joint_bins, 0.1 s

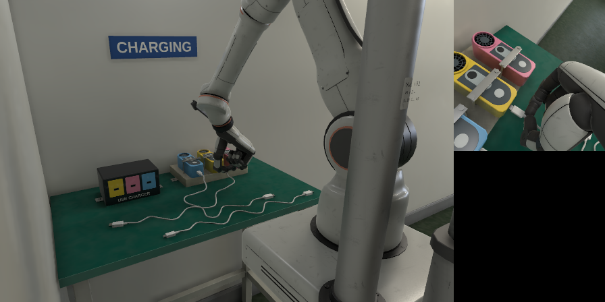R joints -7 24 116 -57 45 118, 608 -22 44, 17 20 -97, 11 -98 -18, 0, tips 22 57 155, 27 75 157, 10 64 88, -14 62 79, -32 59 72. Torso joints 472. Base. Camera -277 476 460, 82 -47 -31, -50 -87 -1

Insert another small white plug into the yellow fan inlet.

128 129 126 129 129 127 0 128 129 127 128 127 127 128 128 128 128 128 128 128 128 128 128 128 128 128
